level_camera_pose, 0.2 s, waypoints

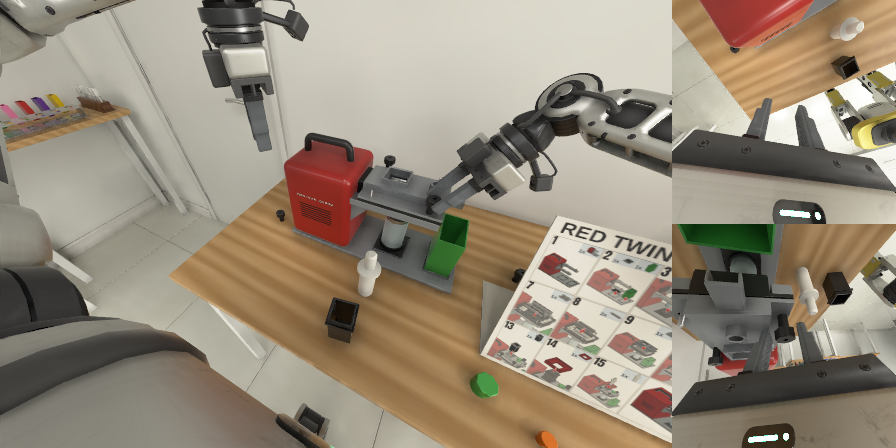R 194 271 337, -59 81 4, -8 0 -100, 35. L -121 157 356, 0 100 0, 41 0 -91, 34. Base. Head 26 45. Camera 513, 0 71 71, 100 0 0
R549568334441581504492500400035 L470539339500600500541500409034 B500500500 E500500

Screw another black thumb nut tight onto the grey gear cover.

R548568334446584503492499400035 E499500
